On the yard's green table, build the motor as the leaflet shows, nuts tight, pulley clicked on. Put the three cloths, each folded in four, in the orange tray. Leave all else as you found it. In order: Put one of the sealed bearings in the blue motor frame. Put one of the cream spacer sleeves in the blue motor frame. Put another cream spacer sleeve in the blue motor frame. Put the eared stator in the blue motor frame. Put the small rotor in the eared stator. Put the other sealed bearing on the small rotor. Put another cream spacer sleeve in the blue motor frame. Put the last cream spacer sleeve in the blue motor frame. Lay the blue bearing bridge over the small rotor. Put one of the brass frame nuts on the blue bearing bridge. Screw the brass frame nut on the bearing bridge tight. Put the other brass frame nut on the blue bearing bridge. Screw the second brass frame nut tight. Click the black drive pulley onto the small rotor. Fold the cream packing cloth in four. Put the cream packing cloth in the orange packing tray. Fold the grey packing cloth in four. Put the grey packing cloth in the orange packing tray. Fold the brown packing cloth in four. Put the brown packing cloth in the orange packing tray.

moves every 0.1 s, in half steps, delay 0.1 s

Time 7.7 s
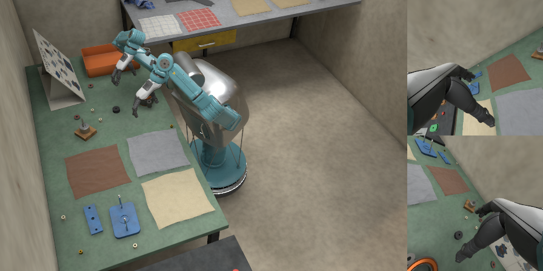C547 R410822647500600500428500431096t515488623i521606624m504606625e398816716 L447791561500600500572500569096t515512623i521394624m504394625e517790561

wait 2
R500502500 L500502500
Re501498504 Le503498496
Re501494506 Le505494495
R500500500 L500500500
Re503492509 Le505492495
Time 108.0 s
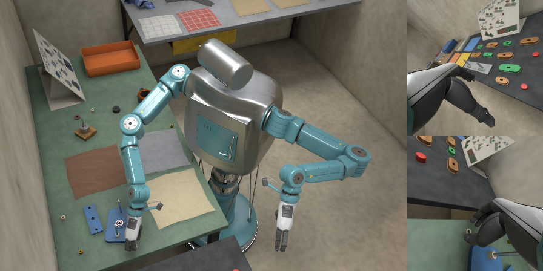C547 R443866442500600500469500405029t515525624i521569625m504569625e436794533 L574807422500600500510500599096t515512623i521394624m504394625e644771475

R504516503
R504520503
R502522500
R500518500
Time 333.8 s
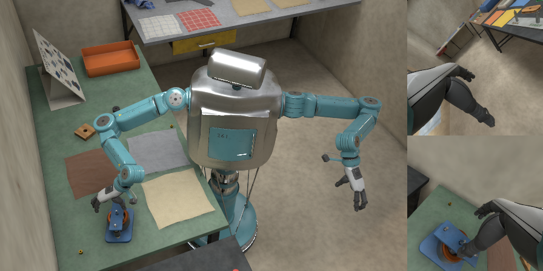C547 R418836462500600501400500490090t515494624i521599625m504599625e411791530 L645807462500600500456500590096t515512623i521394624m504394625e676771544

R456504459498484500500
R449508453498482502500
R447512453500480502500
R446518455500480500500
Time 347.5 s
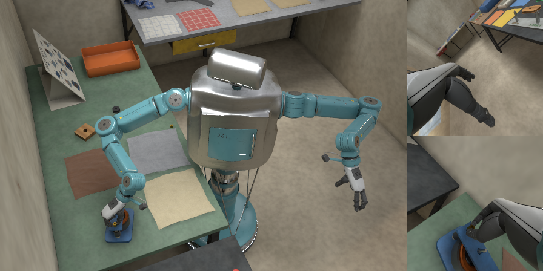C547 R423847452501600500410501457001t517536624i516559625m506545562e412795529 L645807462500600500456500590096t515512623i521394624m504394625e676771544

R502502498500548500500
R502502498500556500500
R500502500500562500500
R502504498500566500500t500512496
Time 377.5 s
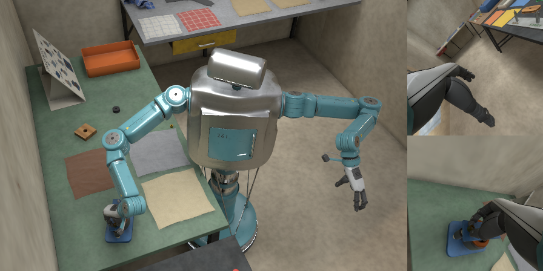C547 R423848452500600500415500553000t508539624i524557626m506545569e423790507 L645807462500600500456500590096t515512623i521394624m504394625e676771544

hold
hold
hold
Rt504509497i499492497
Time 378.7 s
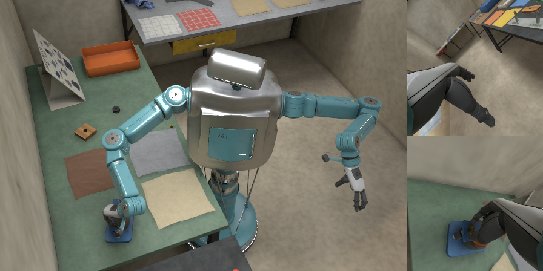C547 R423848452500600500415500553007t512533624i519564625m506545569e423790507 L645807462500600500456500590096t515512623i521394624m504394625e676771544

Rt501498500i497499500m500499504
Rm500499504
Rt502504500m500499504
Ri499496500
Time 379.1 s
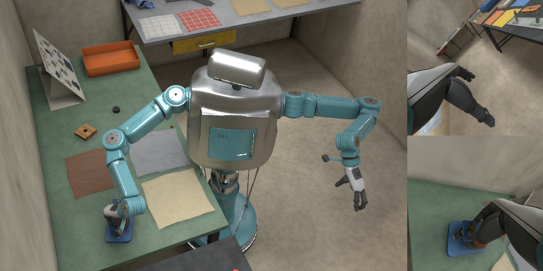C547 R423848452500600500415500553007t514531624i516563625m506544573e423790507 L645807462500600500456500590096t515512623i521394624m504394625e676771544

Ri500495500m500500501
Rt501499500i501495500
Rt501504499i501497499m500500499
Rt501510497i501492497m500500497
Rt502515495i502488495
Rm500500497
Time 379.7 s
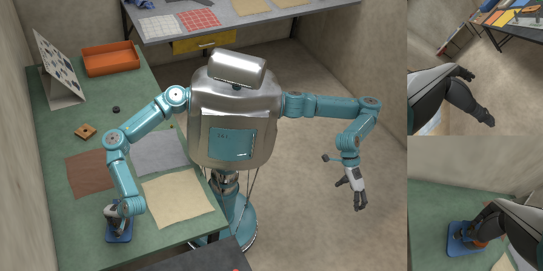C547 R423848452500600500415500553002t515535624i516561625m507544572e423790507 L645807462500600500456500590096t515512623i521394624m504394625e676771544

Rt502514495i502488496m500500497
Rm500500497
Rm500500497
hold
Rm500500497
hold
Rm500500497
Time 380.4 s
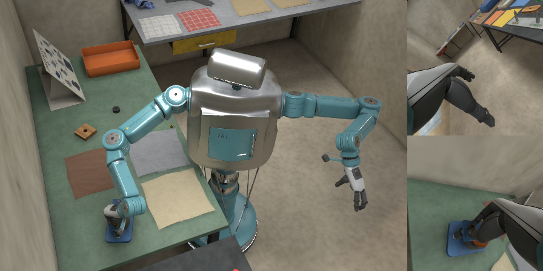C547 R423848452500600500415500553002t515536624i516561625m507544567e423790507 L645807462500600500456500590096t515512623i521394624m504394625e676771544

hold
Rm500500497
hold
hold
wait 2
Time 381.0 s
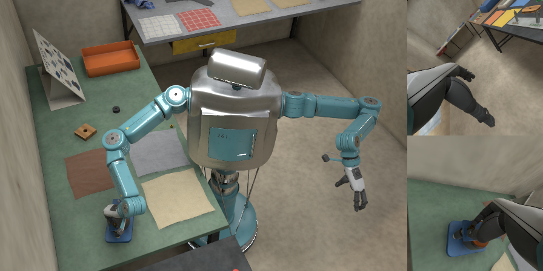C547 R423848452500600500415500553002t515535624i516561625m507544563e423790507 L645807462500600500456500590096t515512623i521394624m504394625e676771544

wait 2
Rt501507498i501494498m500500501
Rt500496500i500504500m500500502
Rt498495500i501505500m500500503
R500500500t494497500i505503500m500500503
Rt490502500i509499500m500500503
Rt489505500i511495500
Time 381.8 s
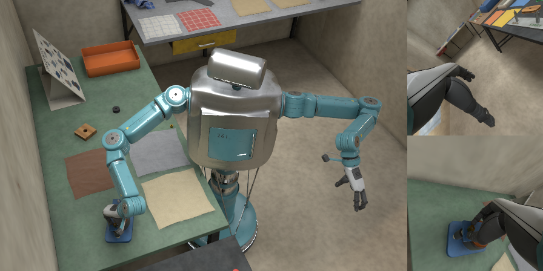C547 R423848452500600500415500553008t511531624i519565625m507544566e423790507 L645807462500600500456500590096t515512623i521394624m504394625e676771544

Rt493507500i507494500
Rt500509499i501492499m500500501
Rt508512498i496488497
Rt511513498i494487496m500500501
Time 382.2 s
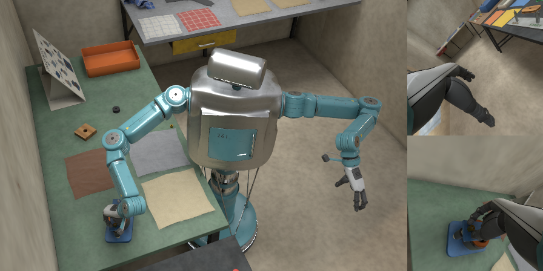C547 R423848452500600500415500553000t504540624i526556625m507544568e423790507 L645807462500600500456500590096t515512623i521394624m504394625e676771544

Rt512507499i496491497
Rt511507499i496492497m500500501
Rt511508498
Rt511509497i496491496
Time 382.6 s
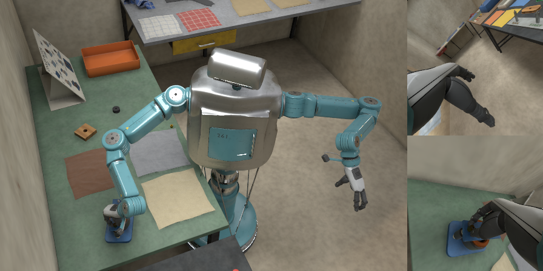C547 R423848452500600500415500553000t507540624i523556625m507544569e423790507 L645807462500600500456500590096t515512623i521394624m504394625e676771544

Rt511510496i496491496
Rt512511495i496490495
Rm500500501
Rt511513495
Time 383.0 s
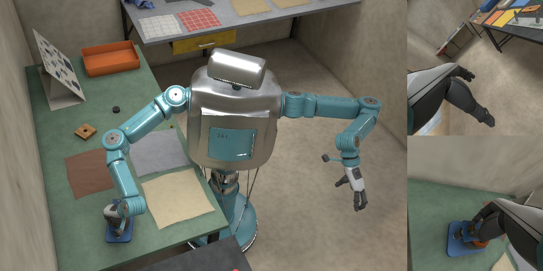C547 R423848452500600500415500553000t510537624i519559625m507544569e423790507 L645807462500600500456500590096t515512623i521394624m504394625e676771544

Ri500488496
Rt504498500i498502500
Rt503495500i498505500
Rt501495500i498506500
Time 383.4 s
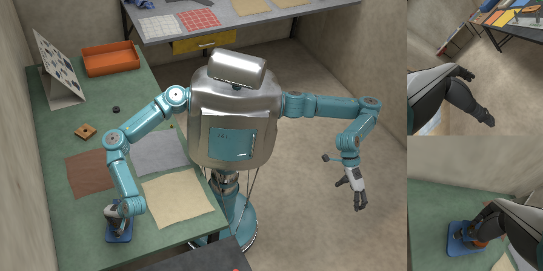C547 R423848452500600500415500553003t516534624i516562625m507544570e423790507 L645807462500600500456500590096t515512623i521394624m504394625e676771544

Rt496497500i502504500
Rt491500500i508500500
Rt488504500i512496500
Rt489506500i510494500
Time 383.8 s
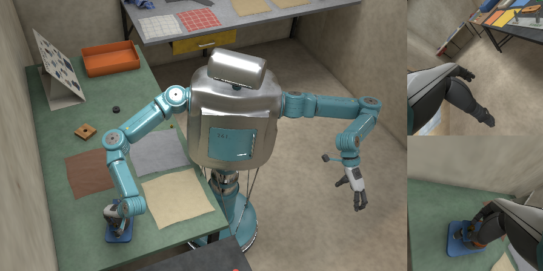C547 R423848452500600500415500553007t510532624i521565625m507544570e423790507 L645807462500600500456500590096t515512623i521394624m504394625e676771544

Rt496508500i504493500
Rt504511499i497490498
Rt511514498i494487496
Rt512508499i495491497
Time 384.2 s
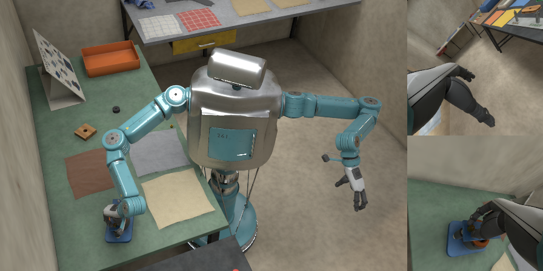C547 R423848452500600500415500553000t505541624i526556625m507544570e423790507 L645807462500600500456500590096t515512623i521394624m504394625e676771544

hold
Rt511507498i497492497
Rt510508497i496491496
Rt510510496
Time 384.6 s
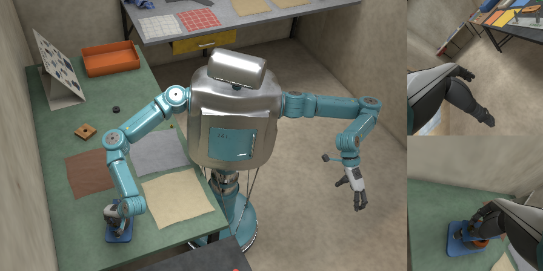C547 R423848452500600500415500553000t508539625i523557625m507544570e423790507 L645807462500600500456500590096t515512623i521394624m504394625e676771544

Rt510511495i496490495
Rt510512495
Rt510513495i498488496
hold
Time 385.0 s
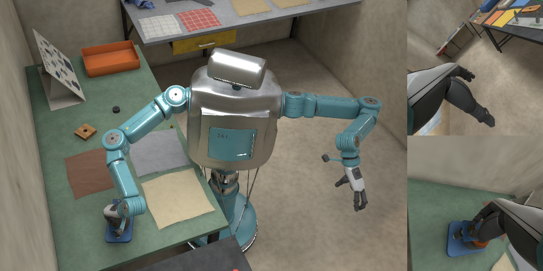C547 R423848452500600500415500553000t512536624i517559625m507544570e423790507 L645807462500600500456500590096t515512623i521394624m504394625e676771544

Rt503499500i498502501
Rt502497500i499504500
Rt501495500i499506500
Rt499496499i501504499
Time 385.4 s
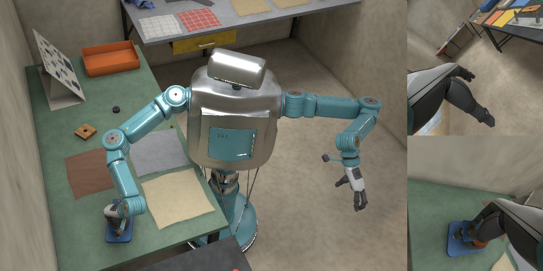C547 R423848452500600500415500553004t515534624i516562625m507544570e423790507 L645807462500600500456500590096t515512623i521394624m504394625e676771544

Rt493498500i505502500
Rt489503500i510497500
Rt488506500i511494500
Rt493507500i507493500
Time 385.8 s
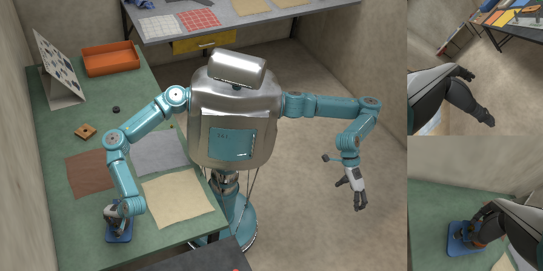C547 R423848452500600500415500553004t505534624i525562625m507544570e423790507 L645807462500600500456500590096t515512623i521394624m504394625e676771544

Rt501509499i500491498
Rt509512498i495488497
Rt511513498i494487496
Rt511507499i496492498
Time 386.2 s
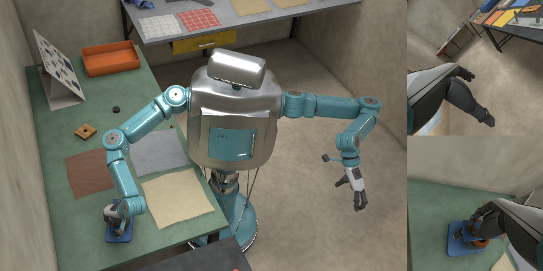C547 R423848452500600500415500553000t506541624i525555625m507544570e423790507 L645807462500600500456500590096t515512623i521394624m504394625e676771544

hold
Rt511508497i497492496
Ri496491495
Rt511510496i496490495
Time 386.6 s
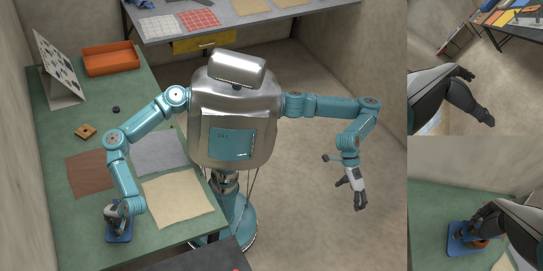C547 R423848452500600500415500553000t509539624i522557625m507544570e423790507 L645807462500600500456500590096t515512623i521394624m504394625e676771544

Rt510512495i496490495
Rt510513495
Ri498488496
hold
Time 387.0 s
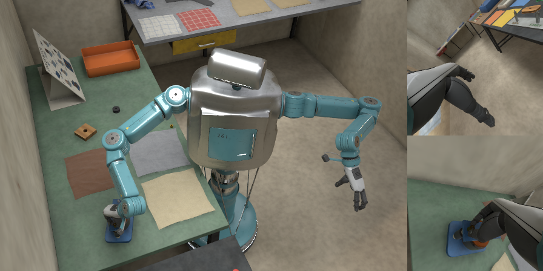C547 R423848452500600500415500553000t512537624i518559625m507544570e423790507 L645807462500600500456500590096t515512623i521394624m504394625e676771544

Rt503498500i498503501
Rt502495500i499506500
Rt500495500
Rt496497500i504503500
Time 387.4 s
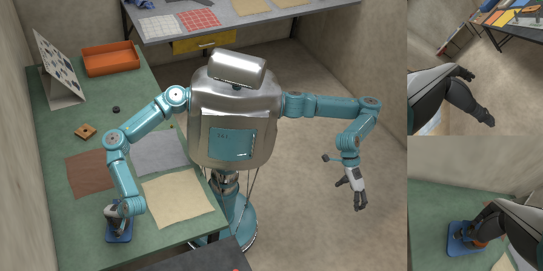C547 R423848452500600500415500553005t516533624i515563625m507544570e423790507 L645807462500600500456500590096t515512623i521394624m504394625e676771544

Rt490501500i509499500
Rt488505500i512495500
Rt491507499i509494499
Rt498508499i502492499
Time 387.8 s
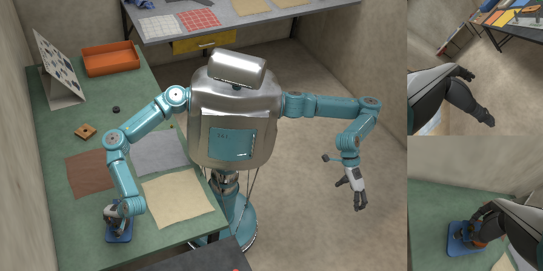C547 R423848452500600500415500553002t504535624i527561625m507544570e423790507 L645807462500600500456500590096t515512623i521394624m504394625e676771544

Rt506511499i496489498
Rt510513498i494487496
Rt511507499i495492497
hold
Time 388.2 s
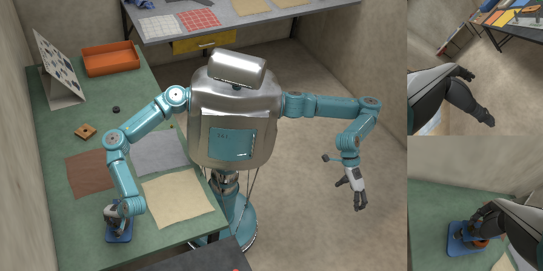C547 R423848452500600500415500553000t506541624i524555625m507544570e423790507 L645807462500600500456500590096t515512623i521394624m504394625e676771544

Rt511507498
Rt510509497i497491496
R500502500t510510496
Rt510511495i496490495
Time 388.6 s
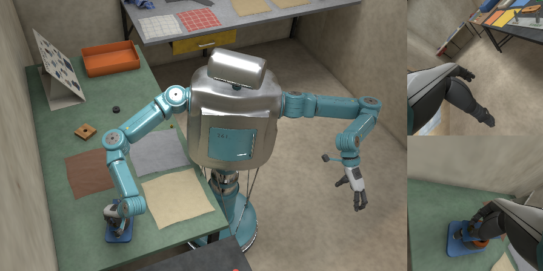C547 R423848452500600500415500553000t509538624i521558625m507544570e423790507 L645807462500600500456500590096t515512623i521394624m504394625e676771544

Rt510512495i497489495
Rt510513495
Ri500488496
Rt503499500i498502501
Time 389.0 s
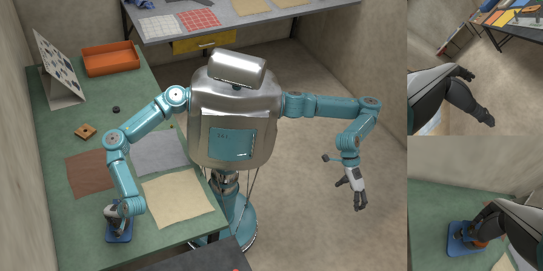C547 R423848452500600500415500553000t513536624i517559625m507544570e423790507 L645807462500600500456500590096t515512623i521394624m504394625e676771544

Rt502496500i498505501
Rt501495500i499506500
Rt498497500i502504500
Rt492499500i507501500
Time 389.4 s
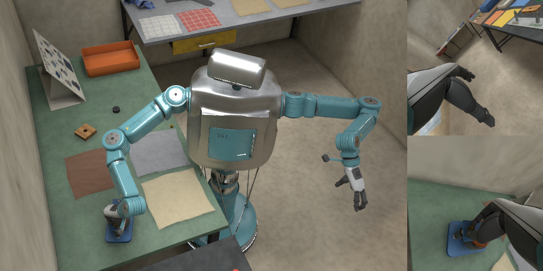C547 R423848452500600500415500553008t515532624i516565625m507544570e423790507 L645807462500600500456500590096t515512623i521394624m504394625e676771544

Rt488503500i511497500
Rt488506500i510494500
Rt495508499i505493499
Rt504510499i499490498
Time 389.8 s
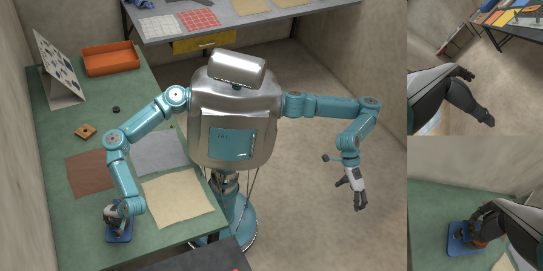C547 R423848452500600500415500553001t502536624i527560625m507544570e423790507 L645807462500600500456500590096t515512623i521394624m504394625e676771544

Rt510513498i495487496
Rt510512498i494487496
Rt511507499i496493498
Rt511507498
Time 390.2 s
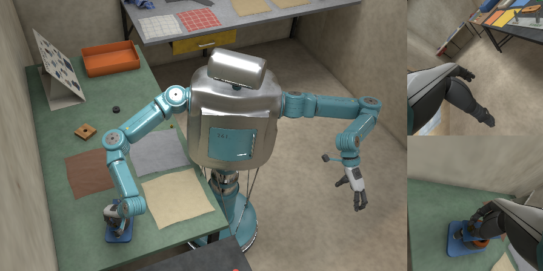C547 R423848452500600499415500553000t506541624i524555625m507544570e423790507 L645807462500600500456500590096t515512623i521394624m504394625e676771544

Ri497492496
Rt510510496i496491495
Rt510511496i496490495
Rt510512495
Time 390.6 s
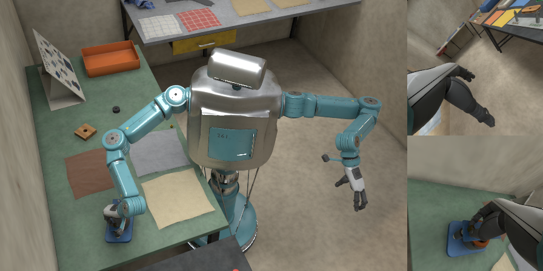C547 R423848452500600500415500553000t509538624i521558625m507544570e423790507 L645807462500600500456500590096t515512623i521394624m504394625e676771544

Rt510513495i498489496
hold
Ri499488496
Rt503497500i498504500
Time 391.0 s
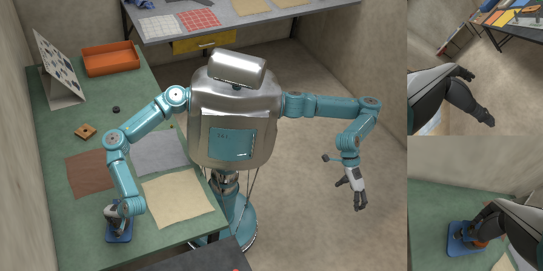C547 R423848452500600500415500553000t514536624i516559625m507544570e423790507 L645807462500600500456500590096t515512623i521394624m504394625e676771544

Rt502495500i498506500
Rt500495500i500506500
Rt495498500i505503500
Rt490502500i510499500
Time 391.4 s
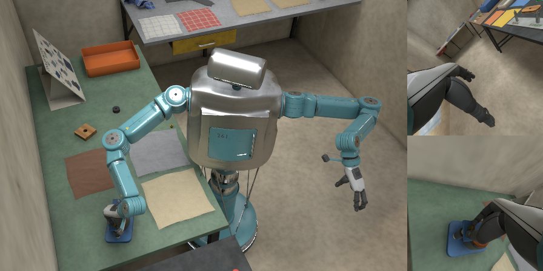C547 R423848452500600500415500553008t514531624i517565625m507544570e423790507 L645807462500600500456500590096t515512623i521394624m504394625e676771544

Rt488505500i511495500
Rt492507500i508493500
Rt499509499i501492499
Rt507512498i496488497
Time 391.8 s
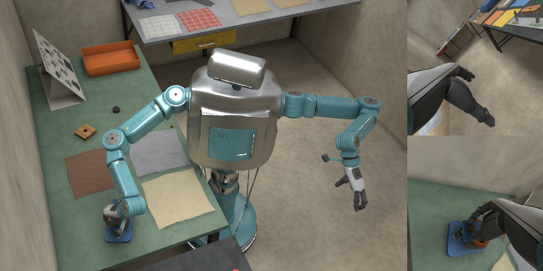C547 R423848452500600500415500553000t503538624i527558625m507544570e423790507 L645807462500600500456500590096t515512623i521394624m504394625e676771544

Rt511513497i494487496
Rt511507499i495492498
Ri496493497
Rt511507498
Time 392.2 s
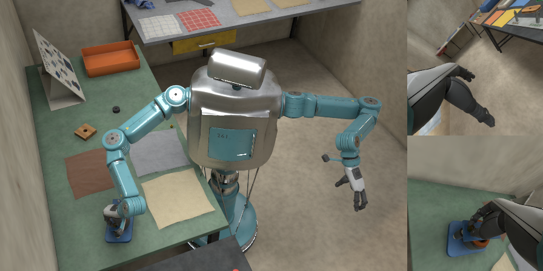C547 R423848452500600500415500553000t507540624i523556625m507544570e423790507 L645807462500600500456500590096t515512623i521394624m504394625e676771544

Rt511509497i497491496
Rt511510496i497490496
Rt510511495i496490495
Rt510513495i497489495
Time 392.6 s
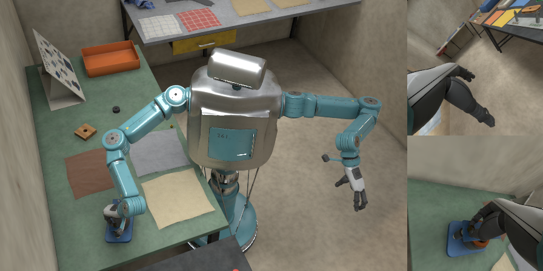C547 R423848452500600500415500553000t510538624i521558625m507544570e423790507 L645807462500600500456500590096t515512623i521394624m504394625e676771544

hold
Ri500488496
Rt503499500i498503501
Rt503496499i499505500
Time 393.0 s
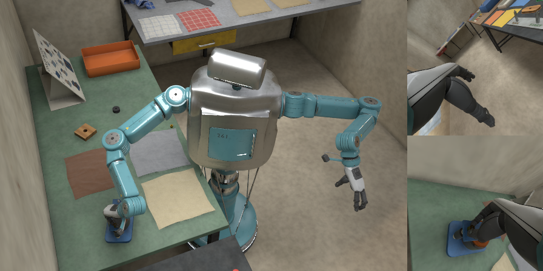C547 R423848452500600500415500553001t514536624i516560625m507544570e423790507 L645807462500600500456500590096t515512623i521394624m504394625e676771544

Rt502495500i499506500
Rt497497500i503504500
Rt491500500i507500500
Rt487504500i511496500
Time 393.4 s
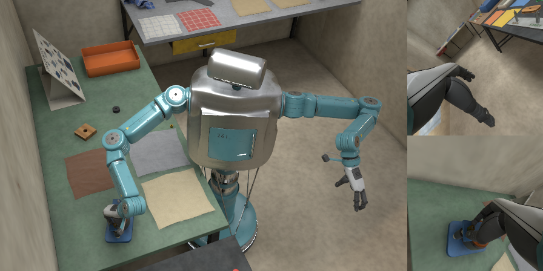C547 R423848452500600500415500553008t512532624i519565625m507544570e423790507 L645807462500600500456500590096t515512623i521394624m504394625e676771544

Rt489506500i510494500
Rt496508499i504493499
Rt505511499i498490498
Rt510513498i494487496
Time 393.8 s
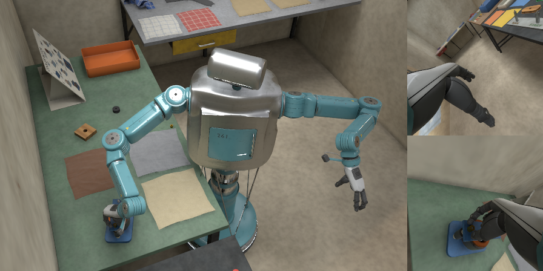C547 R423848452500600500415500553000t504540624i526557624m507544570e423790507 L645807462500600500456500590096t515512623i521394624m504394625e676771544

Rt512508499i495491497
hold
Rt511507498
Rt511509497i497492497
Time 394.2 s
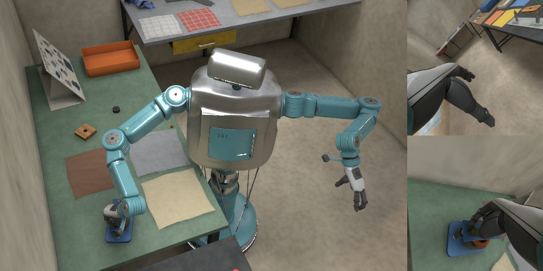C547 R423848452500600500415500553000t507540625i523556625m507544570e423790507 L645807462500600500456500590096t515512623i521394624m504394625e676771544

Ri496491496
Rt511511496i496490496
Rt511512495i497489495
Ri498488495
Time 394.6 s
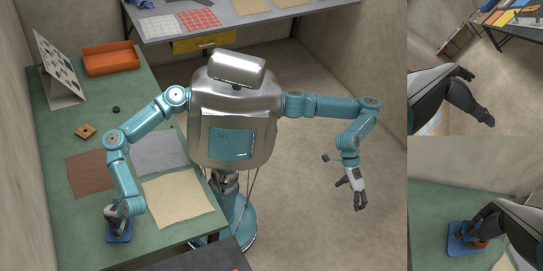C547 R423848452500600500415500553000t510537625i519558625m507544570e423790507 L645807462500600500456500590096t515512623i521394624m504394625e676771544

hold
Rt503499499i498502500
Rt502497499i499504500
Rt501495499i499506500
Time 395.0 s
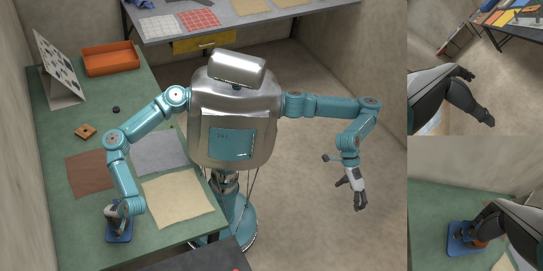C547 R423848452500600500415500553003t515534624i515561625m507544570e423790507 L645807462500600500456500590096t515512623i521394624m504394625e676771544

Rt499496500i501504500
Rt494499500i506502500
Rt489503500i510498500
Rt488506500i511495500
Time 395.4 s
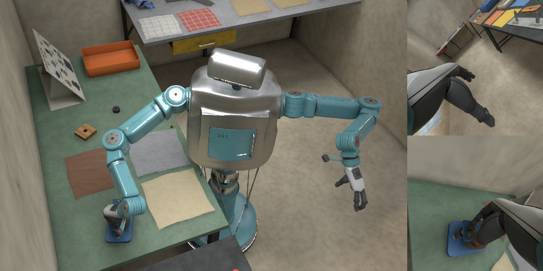C547 R423848452500600500415500553008t512531624i519565625m507544570e423790507 L645807462500600500456500590096t515512623i521394624m504394625e676771544

Rt493507500i507493500
Rt501509500i500491499
Rt509513499i495488497
Rt511513498i494487496
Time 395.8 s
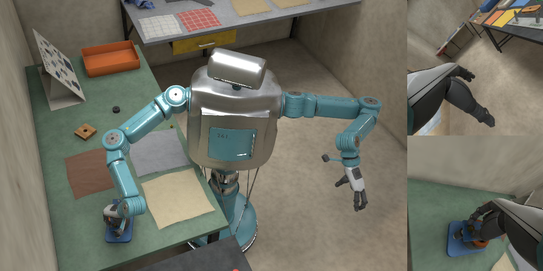C547 R423848452500600500415500553000t504540624i526556625m507544570e423790507 L645807462500600500456500590096t515512623i521394624m504394625e676771544

Rt511507499i496492498
Rt511507498
R500502500i496492496
Rt510509496
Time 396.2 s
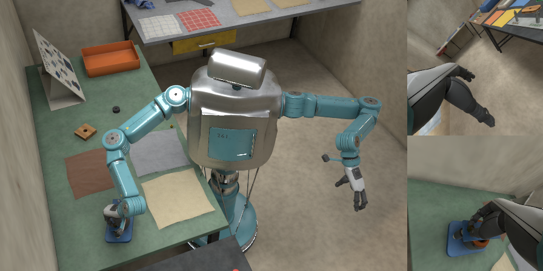C547 R423848452500600500415500553000t508540625i524556626m507544570e423790507 L645807462500600500456500590096t515512623i521394624m504394625e676771544

Rt510511496i496490495
Rt511512495i497490495
Ri497489495
hold
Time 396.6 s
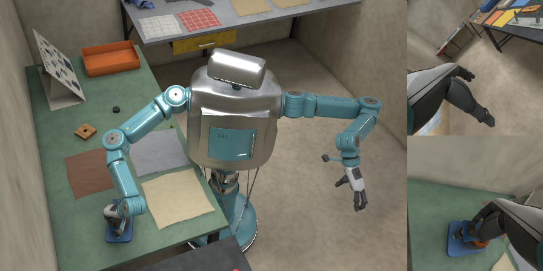C547 R423848452500600500415500553000t511537624i519559625m507544570e423790507 L645807462500600500456500590096t515512623i521394624m504394625e676771544

Rt508514495i500488496
Rt503498500i499503501
Rt502495500i499506501
Rt500495500
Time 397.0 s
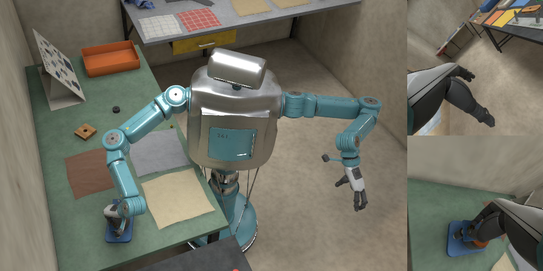C547 R423848452500600500415500553004t516534624i516562626m507544570e423790507 L645807462500600500456500590096t515512623i521394624m504394625e676771544

Rt495497500i503503500
Rt490501500i508499500
Rt488505500i512496500
Rt491507499i509494499
